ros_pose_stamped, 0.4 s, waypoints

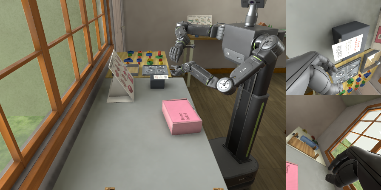R 524 -11 314, 37 44 -82, 53 62 57, 9, tips 13 29 104, 17 50 105, 3 50 105, -10 51 103, -23 52 92. L 425 -292 147, 21 -97 12, -3 12 99, 26, tips 13 -20 104, 18 -58 105, 4 -59 105, -10 -59 102, -23 -61 92. Base. Camera 1029 1045 706, -23 -85 -48, -96 27 -2
right_pose: {position: {x: 0.5244, y: -0.0112, z: 0.3138}, orientation: {x: 0.332, y: 0.894, z: 0.283, w: 0.105}}
right_gripper: {position: 0.0088}
right_thumb: {thumb_x: 0.0128, thumb_y: 0.0287, thumb_z: 0.1044}
right_index: {index_x: 0.0174, index_y: 0.0498, index_z: 0.1051}
right_middle: {middle_x: 0.0032, middle_y: 0.0505, middle_z: 0.1050}
right_ring: {ring_x: -0.0104, ring_y: 0.0505, ring_z: 0.1025}
right_little: {little_x: -0.0230, little_y: 0.0522, little_z: 0.0919}
left_pose: {position: {x: 0.4246, y: -0.2916, z: 0.1469}, orientation: {x: 0.659, y: 0.070, z: 0.083, w: 0.744}}
left_gripper: {position: 0.0263}
left_thumb: {thumb_x: 0.0129, thumb_y: -0.0197, thumb_z: 0.1041}
left_index: {index_x: 0.0176, index_y: -0.0585, index_z: 0.1053}
left_middle: {middle_x: 0.0036, middle_y: -0.0587, middle_z: 0.1051}
left_ring: {ring_x: -0.0105, ring_y: -0.0592, ring_z: 0.1021}
left_little: {little_x: -0.0230, little_y: -0.0607, little_z: 0.0918}
base: {forward: 0.0000, left: 0.0000, turn_left: 0.000}

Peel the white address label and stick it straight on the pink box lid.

right_pose: {position: {x: 0.5246, y: -0.0104, z: 0.3137}, orientation: {x: 0.332, y: 0.894, z: 0.283, w: 0.105}}
right_gripper: {position: 0.0089}
right_thumb: {thumb_x: 0.0129, thumb_y: 0.0285, thumb_z: 0.1044}
right_index: {index_x: 0.0174, index_y: 0.0495, index_z: 0.1054}
right_middle: {middle_x: 0.0032, middle_y: 0.0506, middle_z: 0.1050}
right_little: {little_x: -0.0232, little_y: 0.0520, little_z: 0.0920}
left_pose: {position: {x: 0.4207, y: -0.2951, z: 0.0791}, orientation: {x: 0.659, y: 0.073, z: 0.085, w: 0.743}}
left_thumb: {thumb_x: 0.0130, thumb_y: -0.0195, thumb_z: 0.1041}
left_middle: {middle_x: 0.0032, middle_y: -0.0584, middle_z: 0.1051}
left_ring: {ring_x: -0.0105, ring_y: -0.0591, ring_z: 0.1022}
left_little: {little_x: -0.0229, little_y: -0.0612, little_z: 0.0920}
base: {forward: 0.0000, left: -0.0001, turn_left: 0.000}
